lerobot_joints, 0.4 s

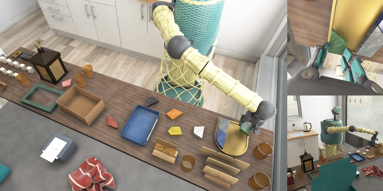R joints 103 -16 66 60 133 76 77, 681 391 69, -30 7 -95, -23 -97 0, 46. Torso joints 572. Base. Camera 1332 -11 1002, -60 -17 -78, -25 97 -2
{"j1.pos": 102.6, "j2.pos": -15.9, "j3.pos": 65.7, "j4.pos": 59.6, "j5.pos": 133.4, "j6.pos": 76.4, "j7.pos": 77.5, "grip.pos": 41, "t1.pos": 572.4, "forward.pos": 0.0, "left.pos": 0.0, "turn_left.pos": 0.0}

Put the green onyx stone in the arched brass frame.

{"j1.pos": 102.6, "j2.pos": -15.8, "j3.pos": 65.6, "j4.pos": 59.9, "j5.pos": 133.3, "j6.pos": 76.3, "j7.pos": 77.5, "grip.pos": 33, "t1.pos": 572.4, "forward.pos": 0.0, "left.pos": 0.0, "turn_left.pos": 0.0}
